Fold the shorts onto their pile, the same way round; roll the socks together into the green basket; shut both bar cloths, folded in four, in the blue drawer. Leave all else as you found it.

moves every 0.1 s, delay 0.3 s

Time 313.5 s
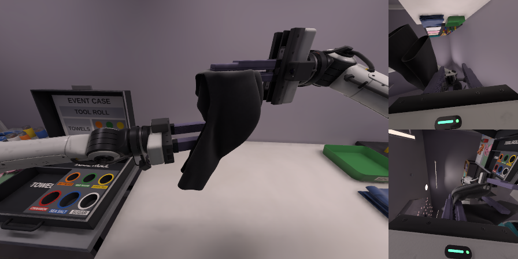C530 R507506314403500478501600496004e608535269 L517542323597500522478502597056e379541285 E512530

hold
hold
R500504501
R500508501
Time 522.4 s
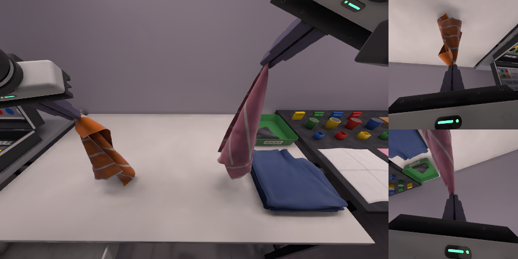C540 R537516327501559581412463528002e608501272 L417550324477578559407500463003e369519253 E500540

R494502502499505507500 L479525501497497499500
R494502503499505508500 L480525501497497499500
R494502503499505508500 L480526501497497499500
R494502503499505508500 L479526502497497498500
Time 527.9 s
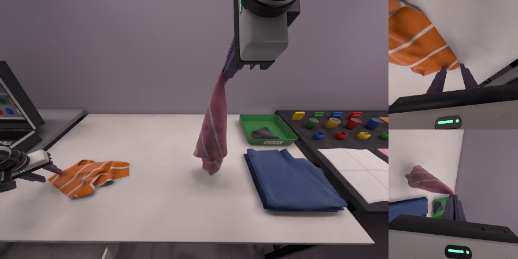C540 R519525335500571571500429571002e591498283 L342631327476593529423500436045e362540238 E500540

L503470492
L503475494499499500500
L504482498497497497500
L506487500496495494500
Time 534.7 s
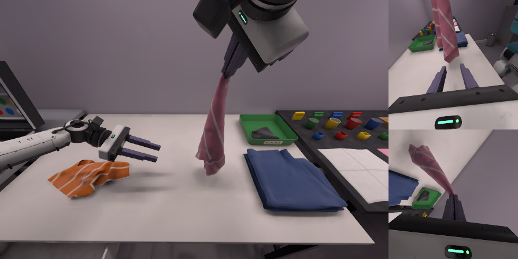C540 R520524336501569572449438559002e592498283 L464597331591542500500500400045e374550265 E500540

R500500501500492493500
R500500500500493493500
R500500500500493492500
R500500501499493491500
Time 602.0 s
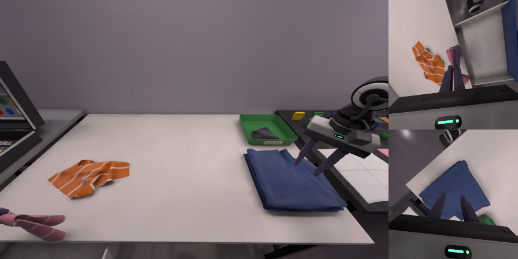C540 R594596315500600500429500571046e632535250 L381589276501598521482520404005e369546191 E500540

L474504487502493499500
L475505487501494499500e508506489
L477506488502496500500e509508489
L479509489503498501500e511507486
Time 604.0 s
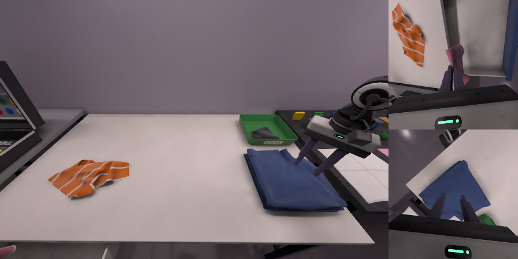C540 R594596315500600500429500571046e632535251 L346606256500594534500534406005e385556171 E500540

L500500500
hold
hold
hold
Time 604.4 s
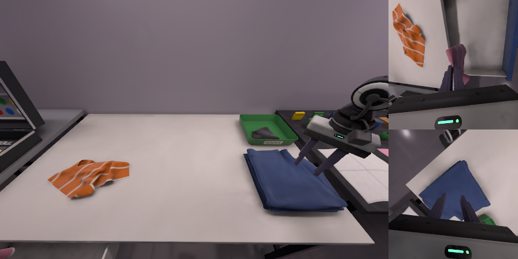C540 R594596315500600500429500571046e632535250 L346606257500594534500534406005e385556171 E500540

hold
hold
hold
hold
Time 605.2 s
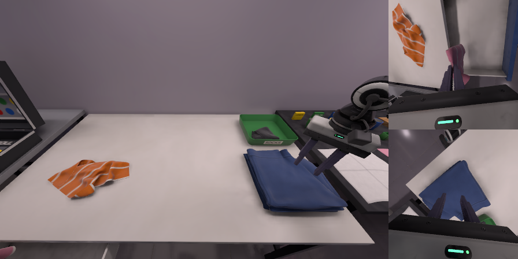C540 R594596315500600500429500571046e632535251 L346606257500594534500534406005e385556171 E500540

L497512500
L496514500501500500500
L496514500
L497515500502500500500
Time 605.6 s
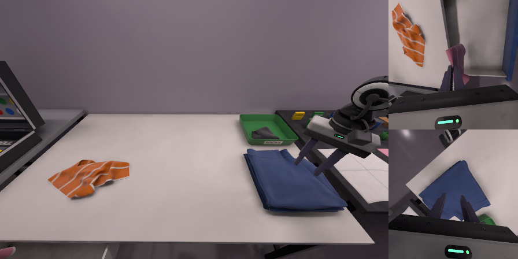C540 R594596315500600500429500571046e632535251 L345608257500594534500534406005e385558171 E500540

L497516500
L497516500e502508501
L498516500501500500500
L499517500
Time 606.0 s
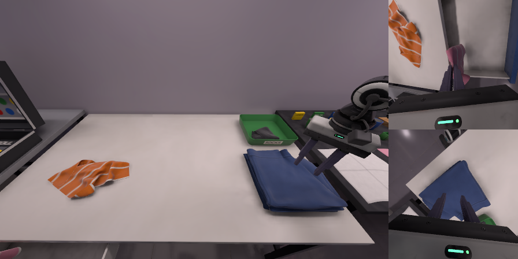C540 R594596315500600500429500571046e632535250 L344614257500593536500536407005e386559171 E500540

L500517499e501497498
L500518499e499490497
L500519499e498489498
L500520498e498489498
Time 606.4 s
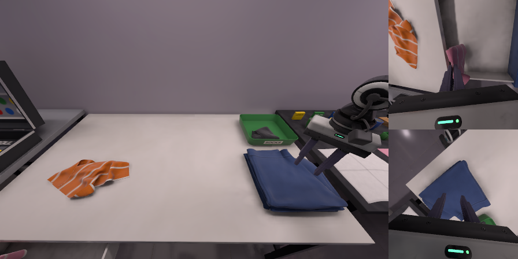C540 R594596315500600500429500571046e632535250 L343620257500593537500537407005e387561171 E500540

L500520497e497489499
L500519496e496488500
L500518496e495487501
L500517492498500500500e494486502
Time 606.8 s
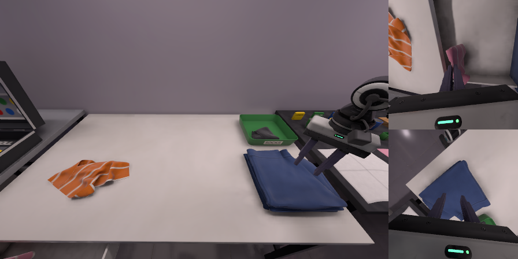C540 R594596315500600500429500571046e632535251 L343631256500593537500537407005e386556170 E500540

L500516489497500500500e494484502
L500515487497500500500e495485502
L500514484498499500500e497487501
L500514482497499500500e497487501
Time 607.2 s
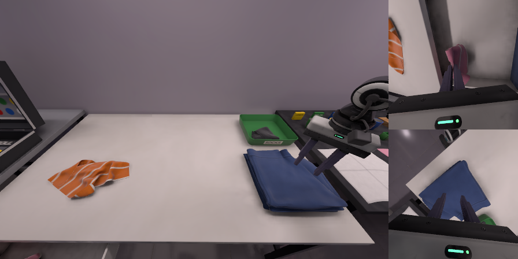C540 R594596315500600500429500571046e632535250 L343638253500594535500535406005e383550171 E500540

L501514481497500500500e499493500
L500513482497500500500
L500514483497500500500
L500514485496500500500
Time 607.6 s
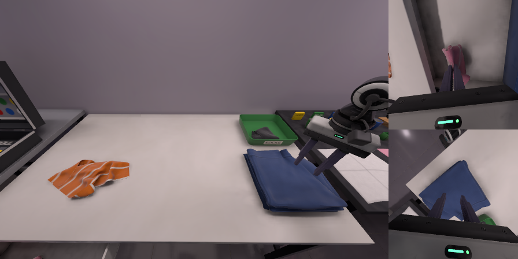C540 R594596315500600500429500571046e632535251 L343644247500595532500532405005e382545172 E500540

L500514487496500500500
L499514487495500500500
L500514488495500500500
L500513489495499500500
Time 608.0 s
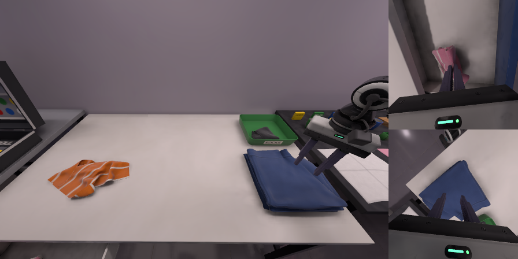C540 R594596315500600500429500571046e632535251 L343650240500596527500527404005e382545172 E500540

L500513489494499500500
L500513490494500500500e496503505
L500512491495500500500e497504504
L500512491496500500500
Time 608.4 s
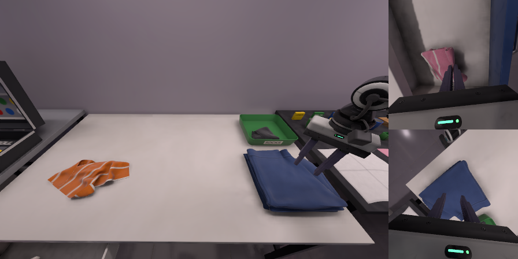C540 R594596315500600500429500571046e632535250 L343656234500598520500520402005e380545174 E500540

L500512491495500500500
L500512491495500500500
L500511491496500500500
L500506495
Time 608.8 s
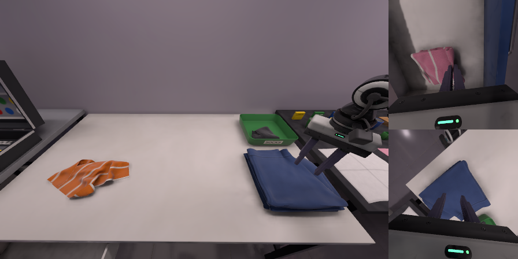C540 R594595315500600500429500571046e632535251 L343662230501599512500512401005e378546177 E500540

L500502499
hold
hold
L500500500499500500540
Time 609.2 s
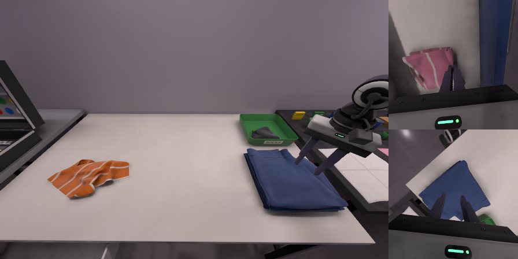C540 R594595315500600500429500571046e632535251 L343666227501600507500507400005e376547179 E500540

L500501497499500500540
L500503494500500500540
L500503491500500500540
L500501489500500500540
L500500489500500500526
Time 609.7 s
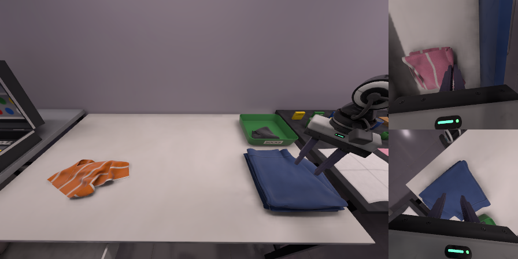C540 R594595315500600500429500571046e632535251 L343666226501600506500506400005e376547179 E500540

L500499491
L500499495
hold
hold
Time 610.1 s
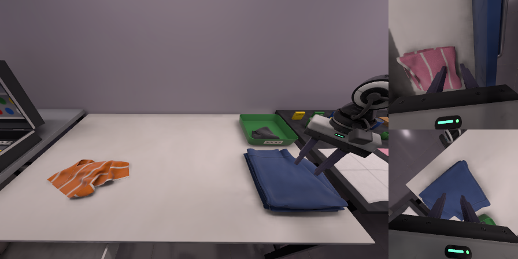C540 R594595315500600500429500571046e632535251 L343667222501600507500507400051e378546177 E500540

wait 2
L500489500e503495496
L500478501e506488491
L500474501
L500473503
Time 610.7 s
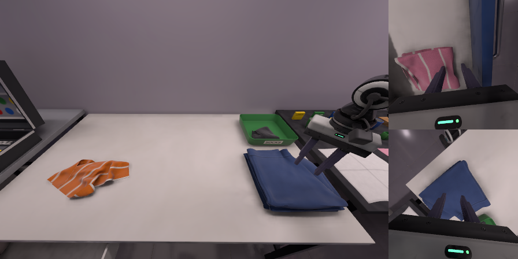C540 R594595315500600500429500571046e632535251 L343666221501600507500507400051e378546176 E500540

L498471507
L498471510
L497470515e501490499
L497469519
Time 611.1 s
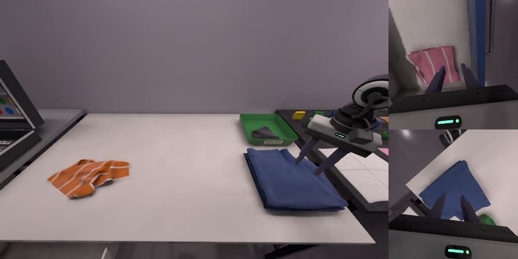C540 R594595315500600500429500571046e632535251 L343654222500600507500507400051e380538173 E500540

L498470520500499501500
L500472520
L500473520499500500500
L500474520e494497508
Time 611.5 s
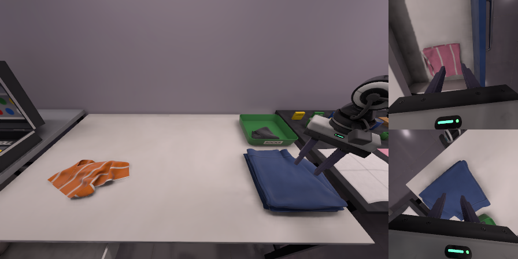C540 R594596315500600500429500571046e632535251 L342641229500600507500507400051e380534174 E500540

L500477521499500499500
L500479520499500500500
L500481519499500500500
L500483517499500500500
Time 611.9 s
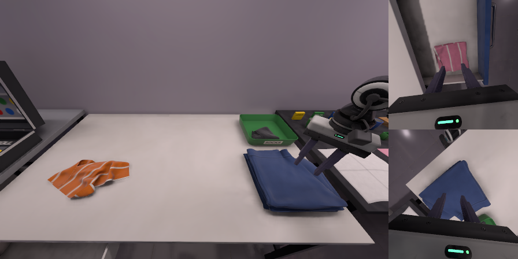C540 R594596315500600500429500571046e632535250 L342630237499600505500505400051e379531175 E500540

L500490510
L500497503
hold
hold
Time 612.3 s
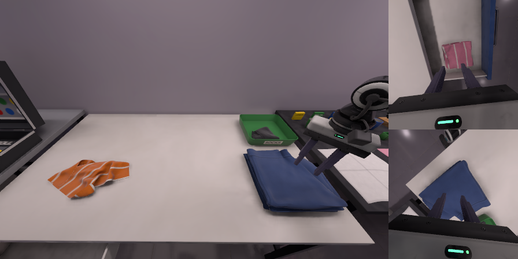C540 R594596315500600500429500571046e632535250 L342622245500600504500504400051e376529180 E500540

hold
L505496509500498500481
L510492519499497500500
L512492523499496500500e492503512
L512492522499496500500
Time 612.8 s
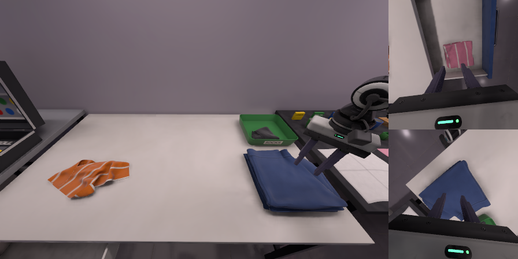C540 R594596315500600500429500571046e632535250 L342621246500600504500504400051e375529180 E500540

L513491522500496499500
L514491523500495499500
L515492524499495500500
L515493524499495500500
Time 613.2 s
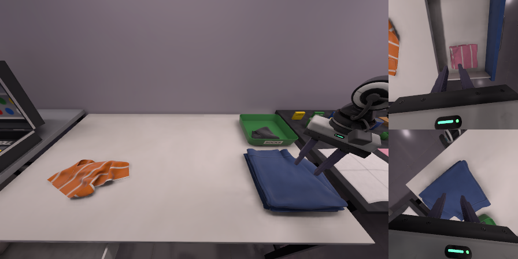C540 R594596315500600500429500571046e632535251 L347616256499600502507502400032e371530187 E500540

L516494524500495500500
L517494525500495500500
L518494525499495499500
L519496526499494499500
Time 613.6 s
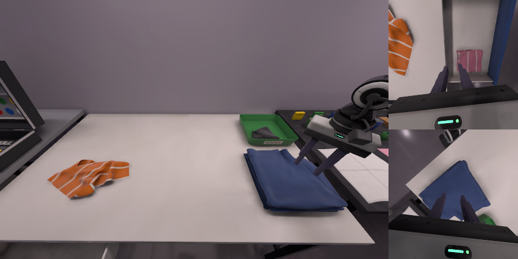C540 R594596315500600500429500571046e632535250 L354613266500600501515501401032e368530194 E500540

L520498526500493500500
L522499526500492500500
L524500526500490500500
L525501528500489500500
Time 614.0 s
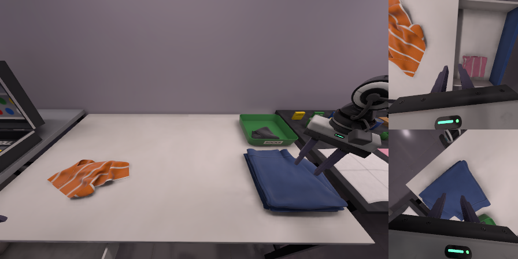C540 R594596315500600500429500571046e632535251 L362611278500600500523500403032e364532205 E500540

L527501528500488500500
L528501528500487500500
L530502528500488499500
L530503527501488500500
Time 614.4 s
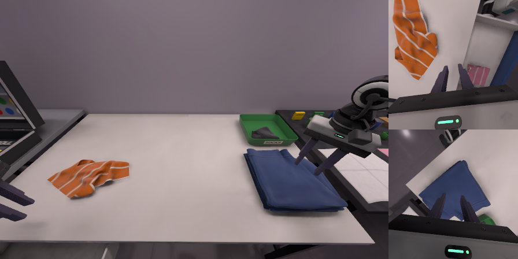C540 R594596315500600500429500571046e632535251 L371611288500600500536500407032e362534214 E500540

L530504527501487500500
L531504526500487500500
L530504525500488500500e505505534
L529504524501489500500
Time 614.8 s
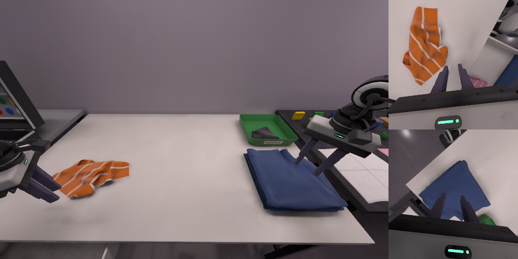C540 R594596315500600500429500571046e632535251 L386612302500600500555500417032e362540233 E500540

L527505523501489500500
L526506521500489499500
L524506520500489499500
L522506519501489500500
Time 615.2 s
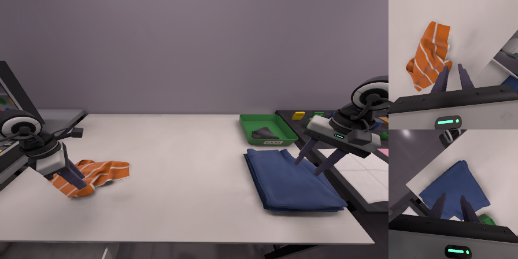C540 R594596315500600500429500571046e632535251 L397614312500600500568500427032e364542245 E500540

L519506517501490500500
L517506515500491500500
L516507514500491500500
L514509513501492500500
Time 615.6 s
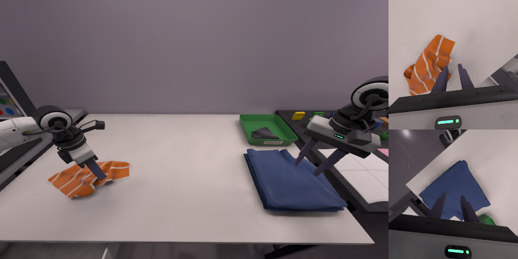C540 R594596315500600500429500571046e632535251 L408617320500600500580500440032e369545257 E500540

L512514511501494500500
L511519510500495500500
L509523510500495500500
L508523508501496500500
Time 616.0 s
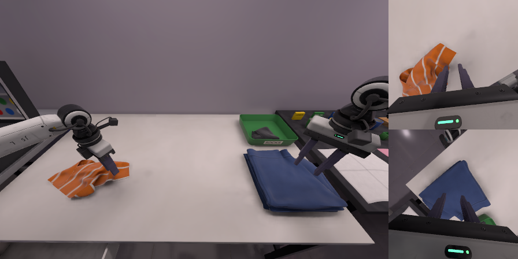C540 R594596315500600500429500571046e632535250 L415620327500600500587500451032e373547265 E500540

L505515504501498500500
hold
hold
hold
